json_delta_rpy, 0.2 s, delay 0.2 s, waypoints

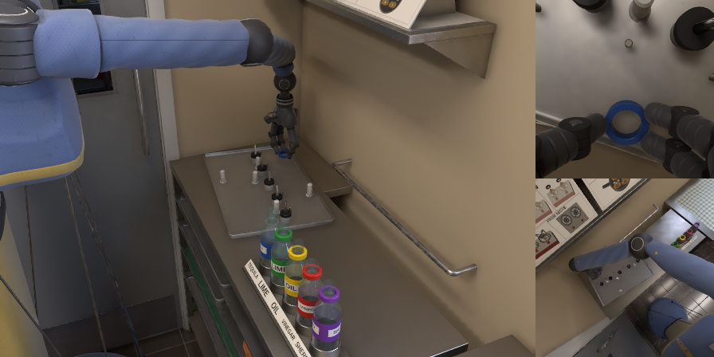R 846 246 49, 1 -1 -100, -20 98 -1, 32, tips 0 -28 176, 15 27 178, -15 26 177. Base. Camera 198 -1327 919, 30 81 -50, 94 -35 0

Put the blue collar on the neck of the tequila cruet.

{"arm": {"position": {"x": -39.1, "y": -81.2, "z": 39.3}, "rotation": {"roll": 0.4, "pitch": 0.2, "yaw": 7.8}, "grip": 0.11, "thumb": {"thumb_x": 0.0, "thumb_y": 11.2, "thumb_z": -3.4}, "index": {"index_x": 0.0, "index_y": -8.4, "index_z": -2.5}, "middle": {"middle_x": 0.0, "middle_y": -8.0, "middle_z": -2.4}}, "base": {"forward": 0.1, "left": 0.0, "turn_left": 0.0}}
